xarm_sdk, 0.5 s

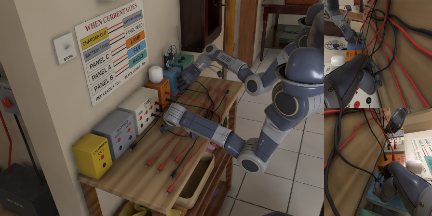R 650 -303 32, 64 -3 -77, 5 100 0, 1, tips 19 35 107, 19 57 107, 6 46 63, -10 43 56, -22 42 51. L 590 8 3, 63 0 -78, 0 100 0, 0, tips 16 -36 106, 18 -57 109, 7 -46 62, -10 -43 55, -22 -42 50. Base. Camera 61 919 757, 43 -74 -52, -88 -46 -7
right.set_servo_cartesian([650.0, -302.5, 31.9, 179.8, 39.8, 176.9])
right.set_gripper_position(13)
right.move_thumb(19.1, 34.8, 106.9)
right.move_index(18.6, 57.1, 106.7)
right.move_middle(6.1, 45.5, 62.7)
right.move_ring(-9.7, 43.0, 56.1)
right.move_little(-22.2, 42.3, 51.0)
left.set_servo_cartesian([590.1, 8.2, 2.7, 179.9, 39.0, 180.0])
left.set_gripper_position(3)
left.move_thumb(15.5, -35.9, 106.0)
left.move_index(18.3, -56.8, 108.8)
left.move_middle(6.7, -45.5, 62.4)
left.move_ring(-10.0, -43.3, 55.3)
left.move_little(-21.9, -42.3, 50.4)
base.move(0.0, 0.0, 0.0)

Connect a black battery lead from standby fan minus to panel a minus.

right.set_servo_cartesian([650.9, -303.3, 32.0, 179.8, 39.9, 176.8])
right.set_gripper_position(0)
right.move_thumb(20.8, 54.1, 94.4)
right.move_index(22.7, 40.7, 95.9)
right.move_ring(-9.9, 43.5, 55.6)
right.move_little(-21.8, 42.3, 51.1)
left.set_servo_cartesian([589.7, 8.6, -1.2, 179.8, 38.9, 180.0])
left.set_gripper_position(0)
left.move_thumb(19.6, -52.8, 96.3)
left.move_index(22.3, -39.8, 97.2)
left.move_middle(6.8, -45.1, 62.2)
left.move_ring(-10.2, -43.4, 55.9)
left.move_little(-21.5, -42.3, 50.6)
base.move(-0.1, 0.0, 0.0)
